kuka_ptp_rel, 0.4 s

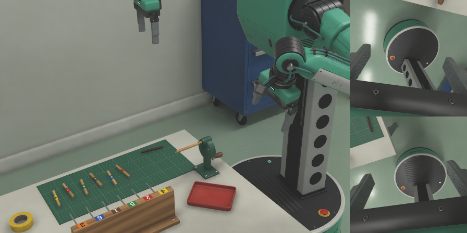R joints 110 13 -90 83 109 -96 72, 577 27 344, 0 0 -100, 0 -100 0, 110. L joints -6 73 27 119 101 -108 40, 396 465 223, 0 -30 -95, 19 -94 30, 110. Torso joints 616. Camera 1090 1458 926, -33 -80 -51, -91 40 -4

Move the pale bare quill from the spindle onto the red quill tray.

R: PTP_REL {A1 -0.10, A2 0.05, A3 -0.05, A4 0.17, A5 -0.09, A6 0.12, A7 0.08}
L: PTP_REL {A1 15.74, A2 -2.62, A3 -18.25, A4 -2.81, A5 -1.73, A6 1.94, A7 1.59}
SET_torso({t1 1.6})
